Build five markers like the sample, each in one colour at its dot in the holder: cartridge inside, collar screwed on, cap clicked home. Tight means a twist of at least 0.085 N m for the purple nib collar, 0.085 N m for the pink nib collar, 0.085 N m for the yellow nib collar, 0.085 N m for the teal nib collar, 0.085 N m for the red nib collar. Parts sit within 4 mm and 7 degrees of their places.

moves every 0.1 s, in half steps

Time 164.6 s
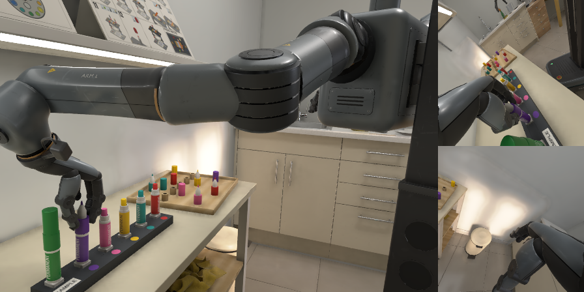C511 R613525575500600500430500572096t517487622i529606623m506607625r482607621e685437501 L439566384499600500456500410016t517469623i525435624m506437624r487459558e513506349

L500498500500558498500
L500498500500524498500r500499499
L500498500498506500500
hold
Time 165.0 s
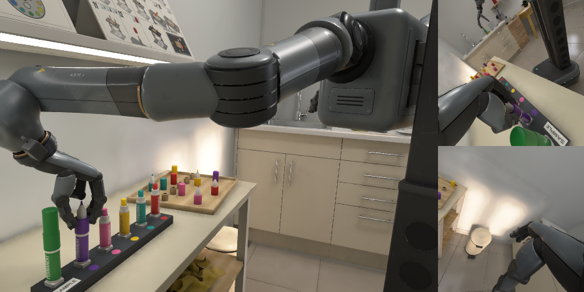C511 R613525575500600500430500572096t517487622i529606623m506607625r482607621e685437501 L439566384499600500440499420016t517469623i525435624m506437624r487458557e507505354

L500498500500500500500
hold
Lt500489497i500506498m500506498
L502498500t500497499i500502499m500502499
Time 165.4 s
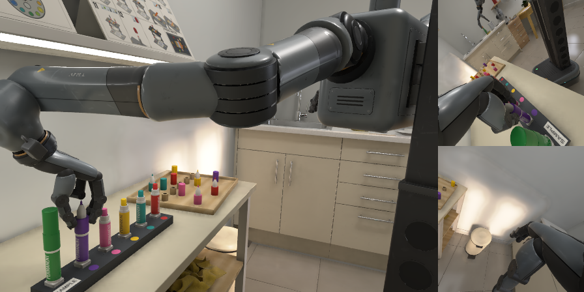C511 R613525575500600500430500572096t517487622i529606623m506607625r482607621e684437501 L439566384499600500440499420016t517469623i525435624m506437624r487458557e507505354

L502498500500492500500t500501500i500499500m500499500
L500498500500464500500t500501500i500499500m500499500
L502498500500434500500t500501500i500498500m500498500e548500463
L502500500500412500500t500502500i500497500m500498500
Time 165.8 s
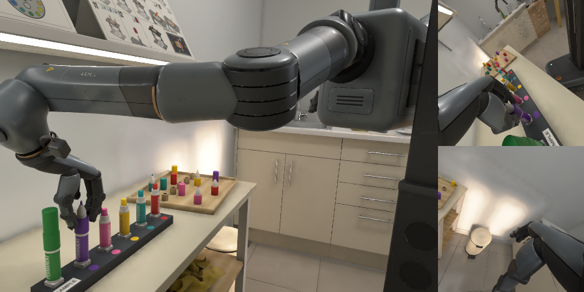C511 R613525575500600500430500572096t517487622i529606623m506607625r482607621e685437501 L439565384499600499471499404021t517472623i525433624m506435625r487458557e513505350

L502500500500398500500t500503500i500497500m500497500
L502498500500394500500
L500498500500396502500i500500501m500497500r500501502e587492459
L500500500500400502500t500501500r500501505e578490469
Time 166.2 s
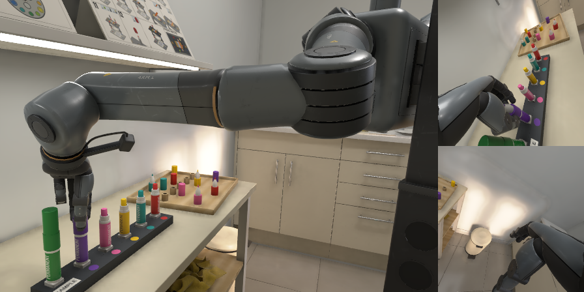C511 R613525575500600500430500572096t517487622i529606623m506607625r482607621e684437501 L439565384500600499547499412026t517474623i526431625m506432625r487458558e531505340

L500500502500402502500t500502500i500500501r500501505e575534493
L500500504500404502500i500500499r500501506e567572514
L500500504500404502500r500501505
L500500504500412502500t500501501e532566530
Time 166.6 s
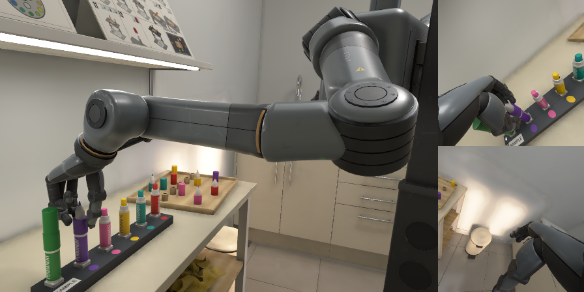C511 R613525575500600500430500572096t517487622i529606623m506607625r482607621e684437501 L440565384500600500594499465028t517476623i526431624m506431625r487460565e544515341

L498500504500420502500i500499500r500500502
L498500502498448502500
L498500502498478502500
hold
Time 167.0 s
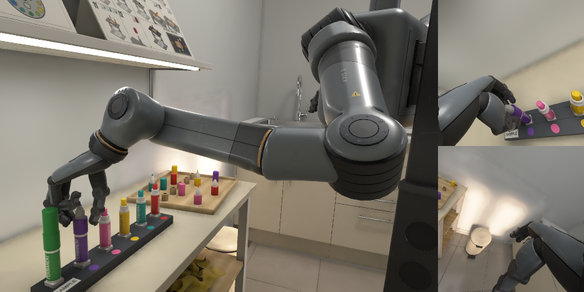C511 R613525575500600500430500572096t517487622i529606623m506607625r482607621e684437501 L439565385499600500600501496029t517476624i526431624m506431625r487460566e546525346

hold
L502502498t500498500m500501500
Lt500494500i500504500m500505500
Lt500494500
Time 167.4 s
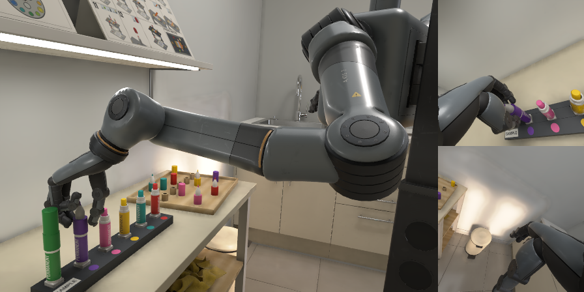C511 R613525575500600500430500572096t517487622i529606623m506607625r482607621e685437501 L439565385499600500600501496023t517473624i525432624m506434625r487460566e547525347

Lt500495500i500504500m500505500
Lt500495500i500504500m500505500
L500500500500506500500t500500499m500501500
L500500500500534500500t501493498i500502500m500503499
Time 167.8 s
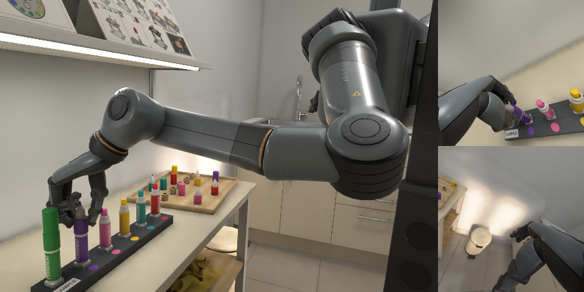C511 R613525575500600500430500572096t517487622i529606623m506607625r482607621e685437501 L439565385499600500600501491019t517472624i525436625m506436625r487460566e547524346

L502502498500564498500t502480493i499507498m500508496r500500498
L502502498500582498500t504469487i499513495m500514493r500500497
L500502498500592500500t504467486i499515494m500516492
L500502498502596500500t503469487r500500497e451454489
